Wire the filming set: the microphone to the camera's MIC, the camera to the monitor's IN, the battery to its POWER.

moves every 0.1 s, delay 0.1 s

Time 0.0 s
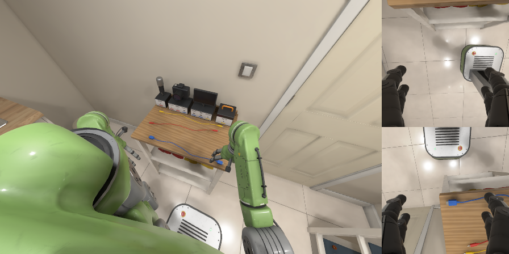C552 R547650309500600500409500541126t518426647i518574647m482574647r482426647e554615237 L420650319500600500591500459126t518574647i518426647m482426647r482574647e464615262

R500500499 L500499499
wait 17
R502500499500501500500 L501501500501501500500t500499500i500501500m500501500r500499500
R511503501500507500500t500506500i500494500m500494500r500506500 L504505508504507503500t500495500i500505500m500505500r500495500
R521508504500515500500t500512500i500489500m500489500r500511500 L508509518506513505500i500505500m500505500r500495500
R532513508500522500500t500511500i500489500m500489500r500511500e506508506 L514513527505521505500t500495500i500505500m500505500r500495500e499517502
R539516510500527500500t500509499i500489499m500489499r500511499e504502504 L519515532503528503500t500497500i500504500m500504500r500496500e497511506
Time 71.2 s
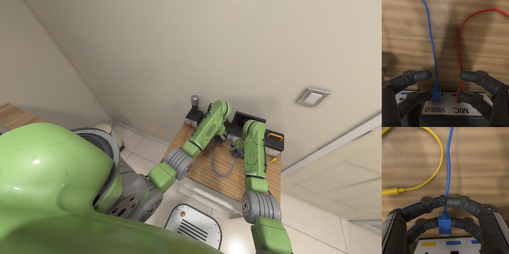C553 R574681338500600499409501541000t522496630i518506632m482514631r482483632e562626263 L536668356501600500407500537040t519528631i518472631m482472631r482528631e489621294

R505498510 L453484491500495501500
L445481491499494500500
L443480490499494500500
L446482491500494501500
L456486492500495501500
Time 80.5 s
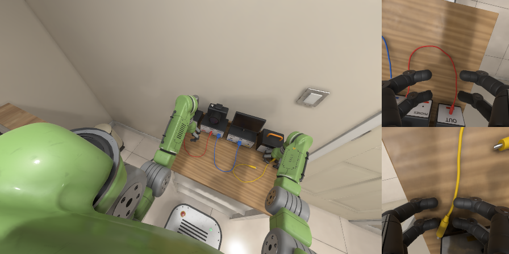C552 R627689326499600500419499558020t518483630i518519629m482517631r482483631e584626263 L499656350500600500403500524040t519528631i518472631m482472631r482528631e473616281

Rm500495500r500505500
Rt500503500m500495500r500505500
Rt500503500i500502502m500499500r500501500
Rt500503500
Rt500503500m500500499
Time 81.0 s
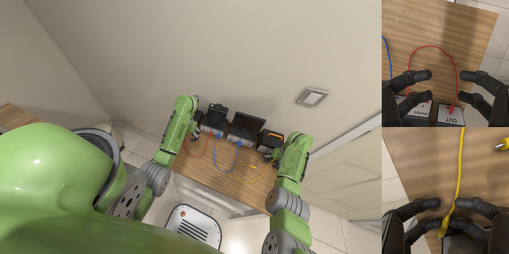C552 R627688326499600500419499558018t518487631i518521629m482513631r482487631e584626263 L499656350500600500403500524040t519528631i518472631m482472631r482528631e472616281

Rt500503500
Rt500503500i500502502
Rt500503500
Rt500503500
Rt500503500r500499500
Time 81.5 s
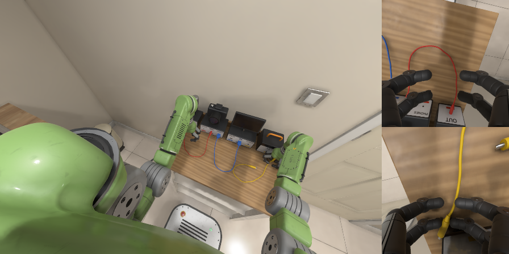C552 R627689326500600500419499558014t518492631i518522628m482514631r482487631e584626262 L499656350500600500403500524040t519528631i518472631m482472631r482528631e472616281

hold
Rt500503500
hold
Rt500503500
Rt500503500
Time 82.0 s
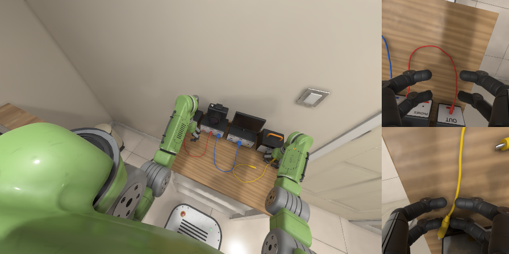C552 R627689326499600500419499558010t518496630i518521628m482514630r482486630e584626262 L499656350500600500403500524040t519528631i518472631m482472631r482528631e472616281

Rt500503500
Rt500498500
Rt500508493i500485495m500483490r500517490
Rt500517484i500471483m500470477r500530477
Rt500523477i500464472m500464465r500536465
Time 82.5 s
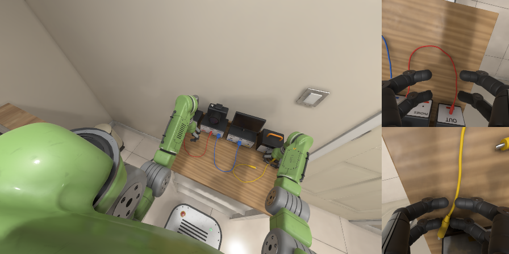C552 R627689326499600500419500558000t518502627i518516627m482511629r482488629e583626262 L499656350500600500403500524040t519528631i518472631m482472631r482528631e472616281

Rt500519482i500469476m500465468r500536467
R500501499r500536468
Rt500519482
Rt500519482i500468475
Rt500520481i500467474m500465468r500536467
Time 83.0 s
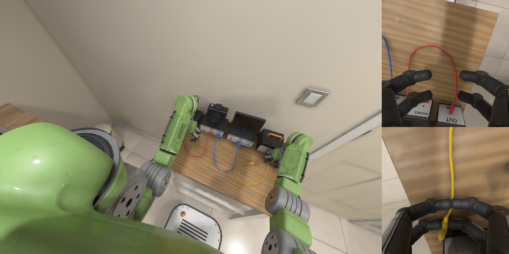C552 R627689326499600500419500559000t518503626i518515627m482510628r482489628e583626262 L499656350500600500403500524040t519528631i518472631m482472631r482528631e472616281

R500500500500500500500r500537467
hold
Rm500465467
Rm500464466r500537466
Rt501520479i500466472
hold
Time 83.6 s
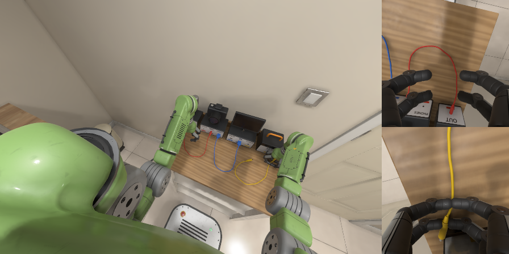C552 R627689326499600500419499559000t518504627i518515627m482510629r482489629e584626263 L499656350500600500403500524040t519528631i518472631m482472631r482528631e472616281

hold
Rt500520480i500467473
hold
hold
hold
Rm500464466
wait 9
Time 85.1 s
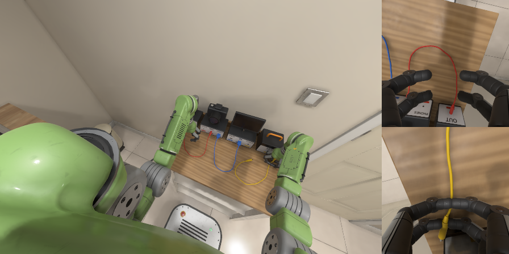C552 R627689326499600500419499559000t519505627i518514627m482510629r482489629e584626263 L499656350500600500403500524040t519528631i518472631m482472631r482528631e472616281

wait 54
R494499495
R488499490
R484500486i500467472r500538465
R484501485
R489501489
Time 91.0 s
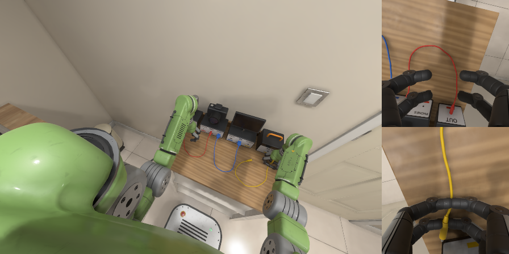C553 R623689322499600500419499559000t519505627i518514628m482510629r482489629e579630257 L499656350500600500403500524040t519528631i518472631m482472631r482528631e472615280

Rm500463465
hold
hold
hold
Rt500517483i500469476m500466470r500535470
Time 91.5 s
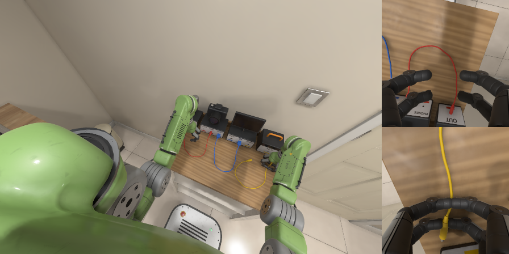C552 R621689320499600500419499559000t519505627i518514628m482510629r482489629e578630256 L499656350500600500403500524040t519528631i518472631m482472631r482528631e472616281

Rt500502494i500481489m500480486r500521486
Rt500483503i500499500m500501499r500500499
R500500499t500476503i500507503m500510501r500491501
Ri500511504m500511501r500490501
Ri500512504m500510501r500490501
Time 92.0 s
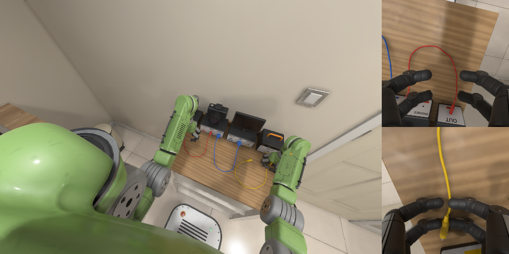C552 R621689320499600500419500559011t519486630i518513627m482515630r482485630e578630256 L499656350500600500403500524040t519528631i518472631m482472631r482528631e472616281

Ri500511505m500504501r500496501
Ri500510504
Ri500509504m500499500r500501500
Ri500509505
Rm500499500r500501500
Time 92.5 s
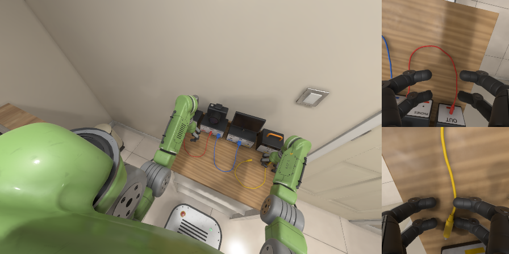C552 R621688320499600500419499559024t519480630i518519629m482521631r482479631e579630257 L499656350500600500403500524040t519528631i518472631m482472631r482528631e472616281

hold
R498501499i500508505
Ri500508506
R498501499
R499500499
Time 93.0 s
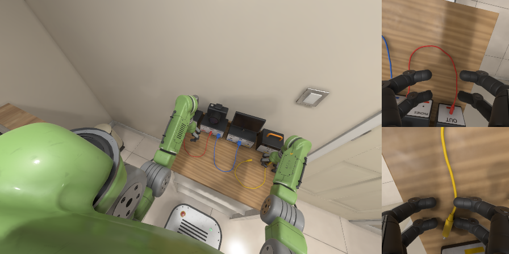C552 R621688320499600500419499559024t519480630i518520630m482521631r482480631e579630256 L499656350500600500403500524040t519528631i518472631m482472631r482528631e472616281

Ri500509505
hold
Ri500508504
hold
hold
R498502501500504499500
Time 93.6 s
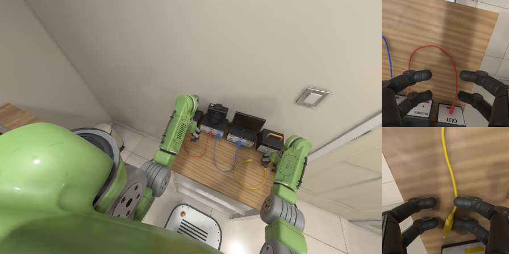C552 R621688320499600500419499559025t519480630i518520631m482521631r482480631e579630257 L499656350500600500403500524040t519528631i518472631m482472631r482528631e472616281

R498502502500508499500
R498502503500510499500
R498502503500510499500
R499502503500510499500
R499502503500510499500i500508504
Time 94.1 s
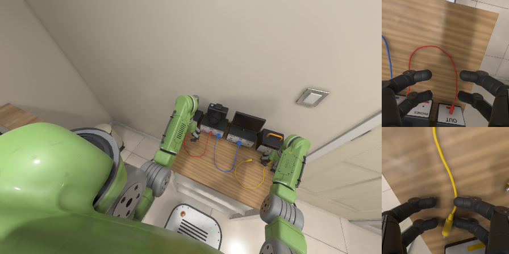C552 R621688322500600500428500569024t519480630i518520631m482520631r482480631e579630257 L499656350500600500403500524040t519528631i518472631m482472631r482528631e472616281

R499502504500510499500
R499502503500509499500
R499504502500506500500
R499506501500503500500t500503501i500501503m500497500r500503500
Rt500505501i500497502m500495500r500505500
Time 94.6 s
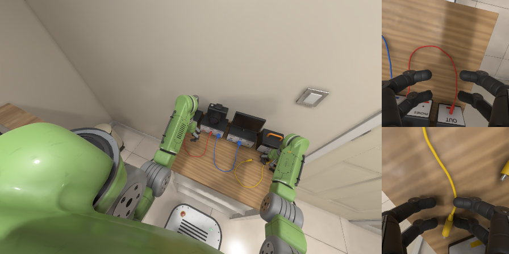C552 R621688323500600500439500579023t519480630i518519629m482520631r482480631e579630259 L499656350500600500403500524040t519528631i518472631m482472631r482528631e472616281

R500504500500501499500t500505500i500497502m500495500r500505500
Rt500504500i500497502m500495500r500505500
Rt500503500i500502502m500495500r500505500
R502504498t500503500m500495500r500505500
Rt500503500m500499500r500505500
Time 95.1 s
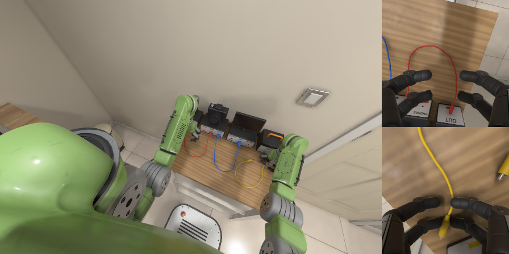C552 R621689323500600500439500579013t519487631i518516628m482514631r482487631e579630258 L499656350500600500403500524040t519528631i518472631m482472631r482528631e473616281

Rt500503500r500500499
Rt500504500r500499500
Rt500504500
Rt500504500
Rt500503500
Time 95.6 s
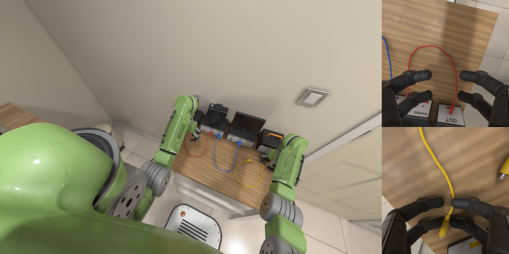C552 R621689323500600500439500579009t519492631i518516628m482514631r482487631e579630258 L499656350500600500403500524040t519528631i518472631m482472631r482528631e473616281

Rt500503500
Rt500503500
Rt500503500
Rt500503500
Rt500503500
Rt500499500m500499499r500501499
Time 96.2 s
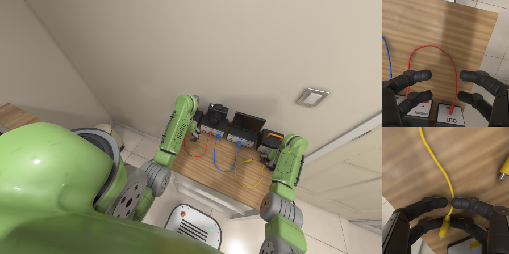C552 R621689323500600500439500579003t519497630i518516628m482514631r482487631e579630258 L499656350500600500403500524040t519528631i518472631m482472631r482528631e473616281

Rt499509493i500485494m500482490r500517490
Rt499518484i500472482m500469476r500530476
Rt500523477i500466471m500464464r500536464
Rt500520480i500468473m500465466r500536466
Rm500465468
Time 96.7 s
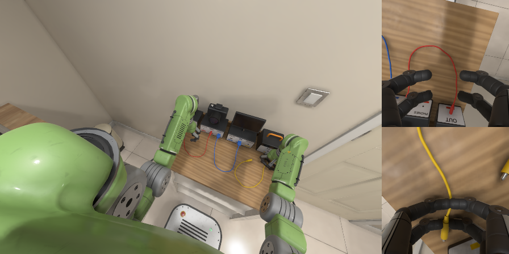C552 R621689323500600500439500579000t518503626i518512626m482511628r482490628e579630258 L499656350500600500403500524040t519528631i518472631m482472631r482528631e472615281

Rt500519482r500535468
hold
Rt500520481
Rm500464468
Ri500467473
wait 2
Rm500464467
hold
Rt500518482i500469475m500466470r500534470
Rt500505493i500480488m500478485r500522485
Rt500487502i500497500m500498498r500501498
Rt500479505i500506504m500507502r500492502
Ri500510505m500508502r500491502
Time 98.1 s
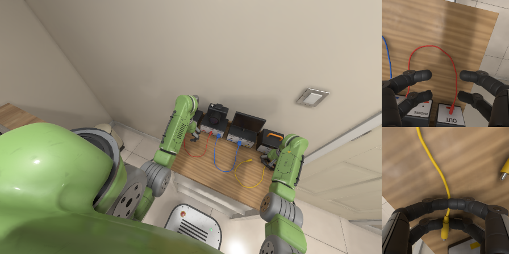C552 R621689323500600500439500579000t518496628i518510626m482512629r482489629e579630258 L499656350500600500403500524040t519528631i518472631m482472631r482528631e472616281

Rt500489502i500512505m500509502r500491502
Rt500493501i500512505
Rt500494501i500511505m500505501r500496501
Ri500511506
Ri500511506
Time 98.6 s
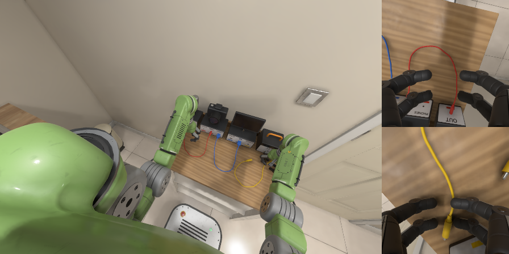C552 R621689323500600500439500579020t518480630i518516628m482521630r482480630e579630259 L499656350500600500403500524040t519528631i518472631m482472631r482528631e472616281

Rt501499501i500512506m500501501r500499501
R498502499t500500501i500508506m500501501
Rt500506499i500498501m500494498r500506498
Rt500510496i500490497m500487494r500513494
R498502499t500513493i500485493m500482490r500518490
Rt500497501i500504503m500502502r500497502
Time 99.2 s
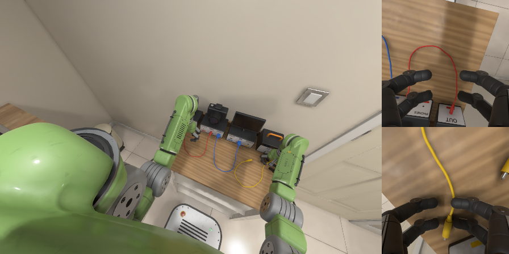C552 R621689323500600500439500579010t519486628i518512627m482514627r482487627e579630258 L499656350500600500403500524040t519528631i518472631m482472631r482528631e472616281

R501499499i500511506r500492504
R503498500i500515507m500508505r500491505
R504500502i500513507
R505502503i500511506m500502501r500499501
R504503503i500510505r500501500
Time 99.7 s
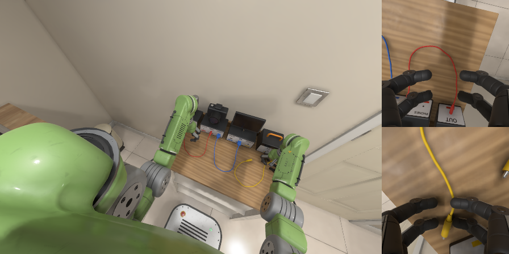C552 R622689324500600500439500579018t518482630i518516628m482519631r482481631e579630259 L499656350500600500403500524040t519528631i518472631m482472631r482528631e472616281

R502504501i500510506
Rt500506500i500499503m500495499r500505499
R501504500i500498502r500505499
Ri500497502m500495500r500505500
Rt500503500i500497502m500495500r500505500
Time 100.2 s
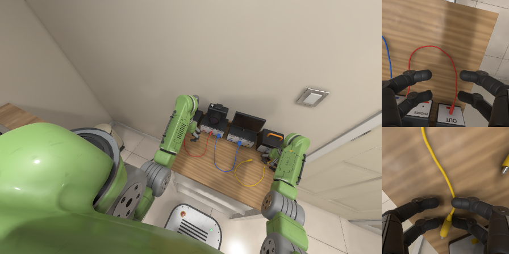C552 R623689325500600500439499579013t518486630i518515628m482516630r482485630e581629260 L499656350500600500403500524040t519528631i518472631m482472631r482528631e473616281

Ri500502502m500495500r500505500
Rt500503500m500501500r500502500
Rt500503500m500501500r500499500
Rt500503500
Rt500503500i500503503
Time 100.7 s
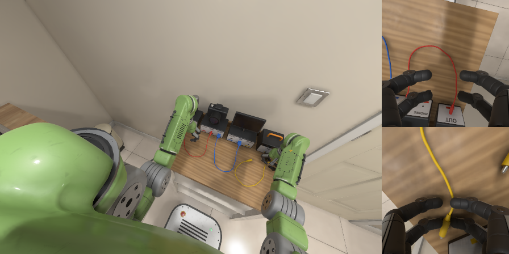C552 R623689325500600500439500579009t518490630i518515628m482515631r482488630e581629260 L499656350500600500403500524040t519528631i518472631m482472631r482528631e473616281

Rt500503500
Rt500503500
Rt500503500
Rt500503500
Rt500503500
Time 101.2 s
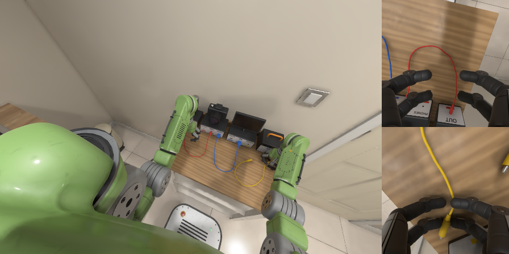C552 R623689325500600500439500579005t518495630i518515628m482515631r482487630e581629260 L499656350500600500403500524040t519528631i518472631m482472631r482528631e473616281

Rt500503500
Rt500503500
Rt500501500
Rt500507494i500488495m500485492r500515492
Rt500516485i500474483m500471478r500529478
Rt500522477i500465470m500463464r500536464
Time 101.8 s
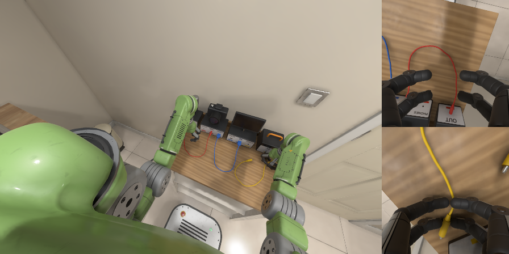C552 R623689324500600500439500579000t518501628i518513627m482513629r482489629e581629260 L499656350500600500403500524040t519528631i518472631m482472631r482528631e473616281

Rt500520481i500467473m500465468r500534467
Rr500534469
Rt500520481
Ri500467472m500465469
Rr500534469
hold
hold
R501503498
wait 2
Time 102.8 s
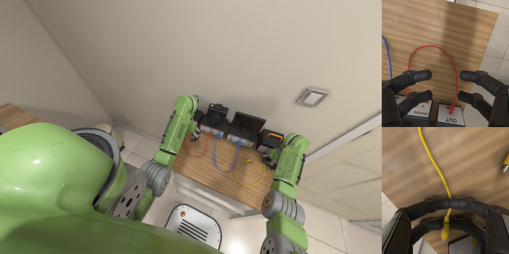C552 R623689325500600500439500580000t519502627i518512627m482511628r482491628e581629260 L499656350500600500403500524040t519528631i518472631m482472631r482528631e472616281

hold
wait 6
R497501494
R493500490
R489500487t500521480
R487501487t500520480i500467472
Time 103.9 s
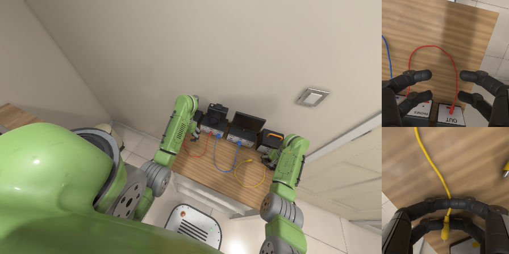C553 R620689321500600500439500580000t519502627i518512627m482511628r482491628e578631256 L499656350500600500403500524040t519528631i518472631m482472631r482528631e472615281

R491501491t500511488i500475482m500473480r500526480
Rt500491499i500495497m500494496r500504496
Rt500476503i500511503m500511502r500487502
Rt500475504i500516504m500515502r500484502
Rt500482504i500520505m500516502r500483502
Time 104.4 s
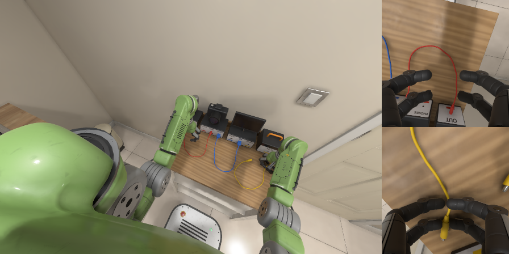C552 R618689320500600500439500579015t519483629i518514627m482518629r482482629e576632255 L499656350500600500403500524040t519528631i518472631m482472631r482528631e472616281

Rt500490503i500518505m500509502r500491502
Rt500494502i500516505m500502501r500498501
Ri500514504m500499500
Rt500497500i500512504m500498500
Ri500510505r500501500
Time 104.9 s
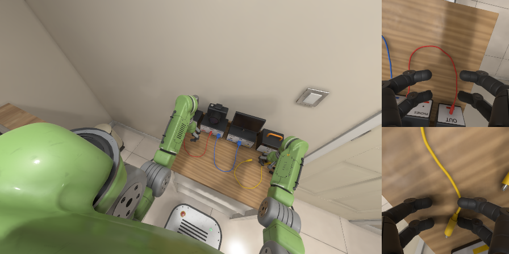C552 R618688320500600500439500579038t519473631i518527629m482526631r482474631e577632255 L499656350500600500403500524040t519528631i518472631m482472631r482528631e472616281

hold
Rt500501500
Rt500503500i500508506
hold
hold
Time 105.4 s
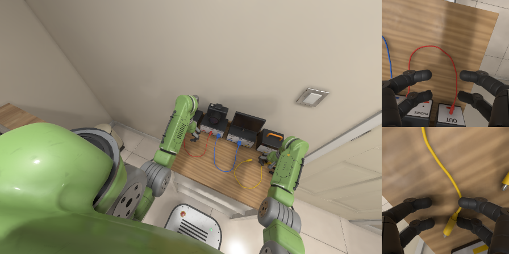C552 R618688320500600501439499579036t519474631i518526630m482525631r482475631e577632255 L499656350500600500403500524040t519528631i518472631m482472631r482528631e472616281

Ri500508506
R499503499
R499502499i500508506
R499501499
R499499499i500507505
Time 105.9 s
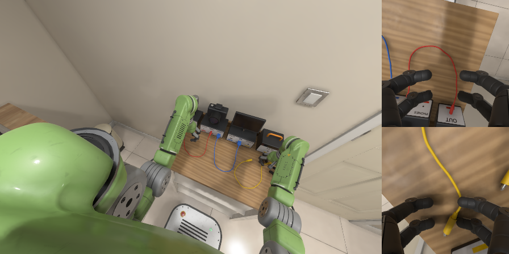C552 R619688320500600501439499579035t519475631i518526631m482525631r482475631e577632255 L499656350500600500403500524040t519528631i518472631m482472631r482528631e472616281

R498497500
R498496500
Ri500505502
Ri500502500
Ri500500499
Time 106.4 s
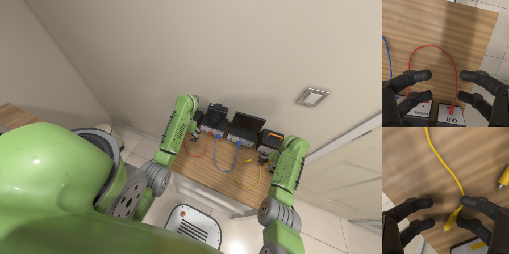C552 R618687319500600500439500579039t519475631i518531635m482525631r482475631e576631255 L499656350500600500403500524040t519528631i518472631m482472631r482528631e472615281

Ri500499498
Ri500497498
Ri500496497
Ri500496498
hold
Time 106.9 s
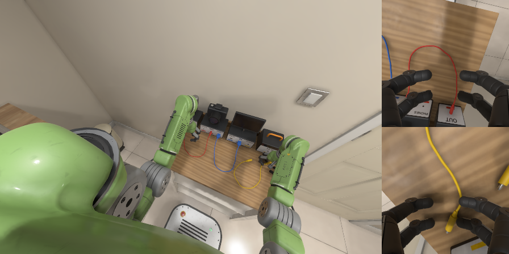C552 R618687320500600500439500579036t519475631i518527632m482525631r482475631e576631255 L499656350500600500403500524040t519528631i518472631m482472631r482528631e472615281

Ri500498499
R500498498
hold
hold
hold
R499500503500497500500t500504500i500495500m500496500r500505500
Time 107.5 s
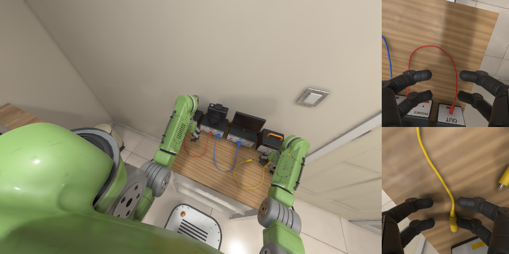C552 R618686319500600500439500579034t519475631i518525631m482525631r482475631e576631254 L499656350500600500403500524040t519528631i518472631m482472631r482528631e472616281

R499501506500494500500t500507496i500489495m500488495r500511495
R499501507500493500500t500501500i500498500m500498500r500502500
R499502505500495500500t500502499i500495498m500494498r500506498
R499503503t500511495i500483492m500484492r500517492
R499504500t500499500i500499500m500499500r500501500
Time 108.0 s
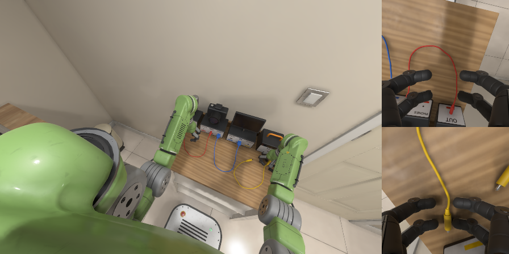C552 R618687322500600500433500574024t519479630i518519629m482519629r482481629e577630257 L499656350500600500403500524040t519528631i518472631m482472631r482528631e472615281

R499505499t500497502i500505503m500506503r500494503
R499506498t500494504i500511506m500510505r500490505
R500503499m500506503r500494503
hold
Rt500504501i500498501m500499501r500502501
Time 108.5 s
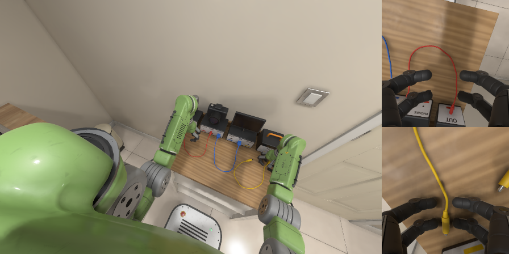C552 R618689323501600500433500574022t519481630i518518630m482519630r482481630e577631257 L499656350500600500403500524040t519528631i518472631m482472631r482528631e472616281

Rt500506501i500496501m500496501r500504501
hold
Ri500495500m500495500r500505500
Rt500502500i500495500m500495500r500505500
Rt500502500i500495500m500495500r500505500
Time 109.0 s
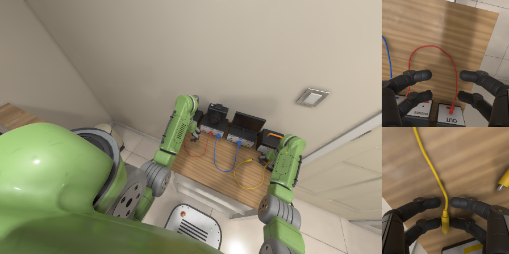C552 R618689323501600500433500574012t519486630i518514630m482515630r482485630e577631257 L499656350500600500403500524040t519528631i518472631m482472631r482528631e472616281

Rt500503500i500496500m500495500r500505500
Ri500496500m500501500r500499500
Rt500503500i500496500m500501500r500499500
Rt500503500i500496500
Rt500503501i500496501
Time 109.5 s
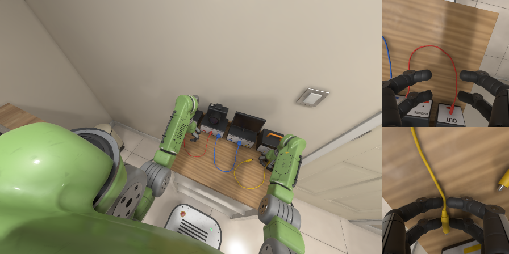C552 R618689323501600500433500574002t519491630i518508630m482513630r482487630e577631257 L499656350500600500403500524040t519528631i518472631m482472631r482528631e472616281

Rt500503501i500496501
Rt500504500i500495500
Rt500504500i500495500
Rt500504497i500492496m500493497r500507497
Rt500515488i500477482m500477484r500523484
